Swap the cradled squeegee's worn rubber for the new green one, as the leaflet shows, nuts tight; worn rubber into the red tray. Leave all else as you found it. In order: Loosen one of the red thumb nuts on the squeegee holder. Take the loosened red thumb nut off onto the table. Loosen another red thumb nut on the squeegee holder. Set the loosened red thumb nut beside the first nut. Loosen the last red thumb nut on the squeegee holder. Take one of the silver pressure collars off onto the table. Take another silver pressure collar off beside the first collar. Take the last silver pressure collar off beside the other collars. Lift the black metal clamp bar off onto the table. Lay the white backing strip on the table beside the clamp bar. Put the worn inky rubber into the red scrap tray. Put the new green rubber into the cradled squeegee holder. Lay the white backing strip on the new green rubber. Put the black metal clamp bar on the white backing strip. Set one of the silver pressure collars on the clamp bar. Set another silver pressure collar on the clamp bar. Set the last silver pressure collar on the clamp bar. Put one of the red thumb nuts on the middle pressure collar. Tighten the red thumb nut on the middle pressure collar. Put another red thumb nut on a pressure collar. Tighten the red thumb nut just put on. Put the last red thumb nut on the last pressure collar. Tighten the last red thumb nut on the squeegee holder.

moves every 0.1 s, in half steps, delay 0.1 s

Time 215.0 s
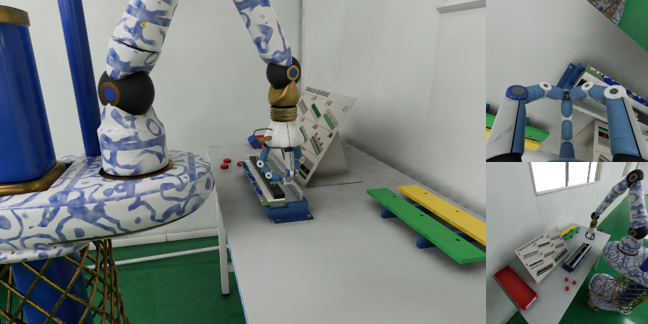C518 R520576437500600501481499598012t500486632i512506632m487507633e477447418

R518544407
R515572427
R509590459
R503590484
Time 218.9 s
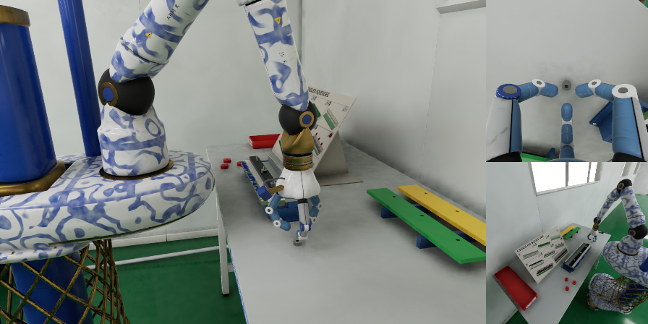C518 R523591418501600500488500599030t500477633i520511633m480511632e487455411

R491414548501496502500i501500500
R488436574
R481462596501498502500
R478482607501498502500
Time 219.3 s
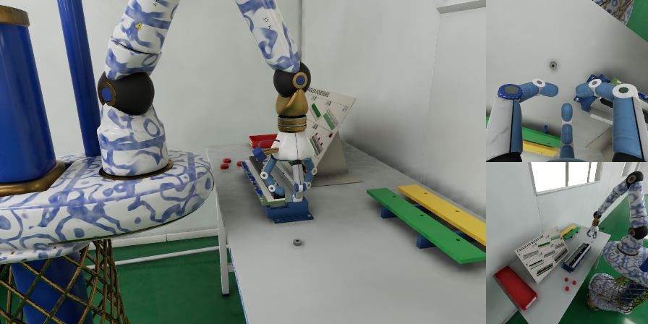C518 R520577433500600499486501599030t500477633i520511633m480511632e477447419

R479494609
R478500607501496502500
R479502609
R477500610502496499500
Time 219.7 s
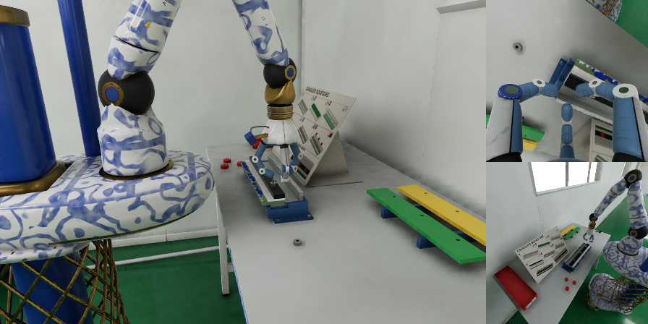C518 R516576456499600499484501599030t500477633i520511633m480511632e479446430

R476500608
R476500608
R478502607503498501500
R480504600
